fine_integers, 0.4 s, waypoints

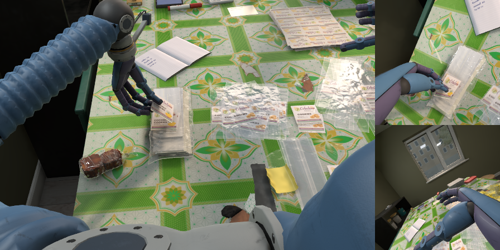R 601 -166 307, 56 79 -25, 83 -55 8, 116, tips 15 -27 139, 23 111 142, 6 111 142, -11 111 137. L 682 247 91, -23 -63 -74, -25 -70 67, 2, tips 25 -45 143, 23 -60 142, 6 -63 142, -10 -65 137. Camera -63 204 698, 73 -3 -68, -8 -100 -4
60101,-16638,30686,-18599,-10705,-15013,11620,1505,-2702,13872,2304,11070,14223,605,11095,14214,-1054,11150,13746,68239,24677,9127,23778,-4140,-1606,162,2537,-4486,14349,2290,-6020,14221,606,-6276,14209,-1035,-6527,13738

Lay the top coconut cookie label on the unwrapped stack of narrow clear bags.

60101,-16632,30688,-18587,-10701,-15025,11620,1502,-2701,13872,2305,11069,14224,607,11094,14215,-1056,11148,13747,67962,23153,12072,23762,-4151,-1624,97,2527,-4579,14300,2282,-6014,14202,610,-6344,14213,-1037,-6520,13741
